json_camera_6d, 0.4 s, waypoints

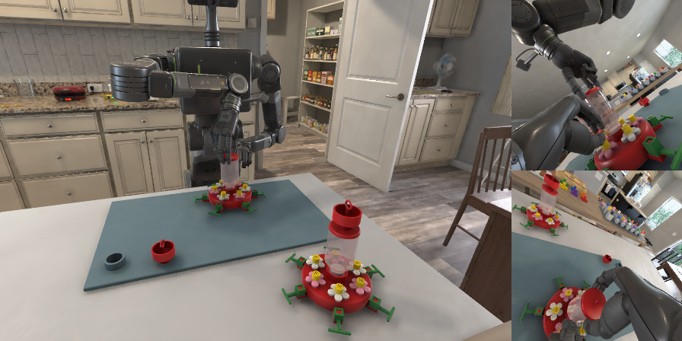R -82 -45 846, -1 92 40, -25 39 -89, 56, tips 14 10 124, 24 81 126, 6 82 126, -10 43 56, -22 41 51. L -68 14 922, 0 84 -54, -3 54 84, 4, tips 15 -36 124, 23 -55 125, 6 -56 125, -10 -40 66, -21 -39 59. Base. Camera 462, 2 -92 -39
{"right": {"position": [-0.082, -0.045, 0.846], "rotation": [0.969, 0.106, -0.224, -0.248, 0.385, -0.889], "gripper": 0.056, "thumb": [0.014, 0.010, 0.124], "index": [0.024, 0.081, 0.126], "middle": [0.006, 0.082, 0.126], "ring": [-0.010, 0.043, 0.056], "little": [-0.022, 0.041, 0.051]}, "left": {"position": [-0.068, 0.014, 0.922], "rotation": [-1.000, -0.018, -0.020, -0.027, 0.544, 0.839], "gripper": 0.004, "thumb": [0.015, -0.036, 0.124], "index": [0.023, -0.055, 0.125], "middle": [0.006, -0.056, 0.125], "ring": [-0.010, -0.040, 0.066], "little": [-0.021, -0.039, 0.059]}, "base": [0.000, 0.000, 0.000]}

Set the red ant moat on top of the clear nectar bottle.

{"right": {"position": [-0.091, -0.068, 0.809], "rotation": [0.991, 0.060, -0.119, -0.133, 0.394, -0.909], "gripper": 0.066, "thumb": [0.015, 0.006, 0.124], "index": [0.024, 0.087, 0.126], "middle": [0.006, 0.087, 0.125], "ring": [-0.010, 0.041, 0.060], "little": [-0.021, 0.040, 0.055]}, "left": {"position": [-0.067, 0.018, 0.924], "rotation": [-1.000, -0.015, -0.020, -0.025, 0.536, 0.844], "gripper": 0.024, "thumb": [0.014, -0.019, 0.127], "index": [0.024, -0.058, 0.126], "middle": [0.006, -0.057, 0.125], "ring": [-0.010, -0.040, 0.065], "little": [-0.021, -0.039, 0.060]}, "base": [0.000, 0.000, 0.000]}
